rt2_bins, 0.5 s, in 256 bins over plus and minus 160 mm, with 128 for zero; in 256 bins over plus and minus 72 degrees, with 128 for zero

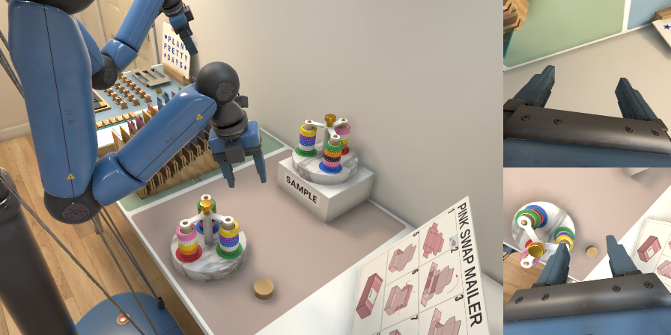R 336 -285 1088, 23 -7 -97, 75 -62 23, 57. L 574 350 1165, 44 11 -89, 36 89 29, 94. Base. Camera -50 -795 1573, 50 64 -58, 79 -61 1

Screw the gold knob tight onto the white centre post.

0 162 104 147 126 120 128 91 128 128 128 128 128 128 0 128 128 128
